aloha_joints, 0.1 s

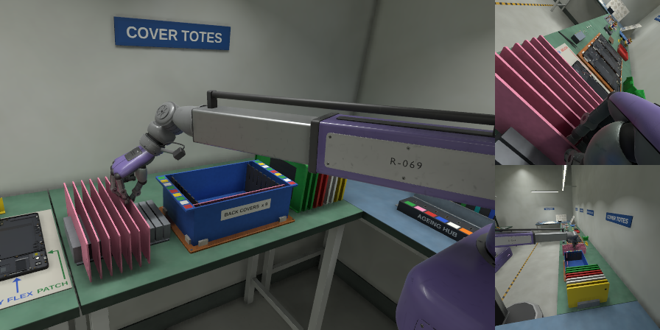R joints -20 84 268 35 -67 -80, 760 368 105, 12 0 -99, 2 100 0, 0, tips 15 41 121, 24 55 121, 6 55 122, -8 31 75, -17 32 67. Torso joints 691. Base. Camera -21 591 539, 74 -55 -38, -57 -82 9
[-0.352, 1.458, 0.268, 0.608, -1.164, -1.403, 0.00, 0.015, 0.041, 0.121, 0.024, 0.055, 0.121, 0.006, 0.055, 0.122, -0.008, 0.031, 0.075, -0.017, 0.032, 0.067, 0.691, 0.000, 0.000, 0.000]

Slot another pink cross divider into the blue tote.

[-0.352, 1.490, 0.266, 0.601, -1.189, -1.383, 0.00, 0.017, 0.055, 0.115, 0.022, 0.047, 0.118, 0.005, 0.047, 0.118, -0.008, 0.030, 0.071, -0.015, 0.032, 0.063, 0.691, 0.000, 0.000, 0.000]
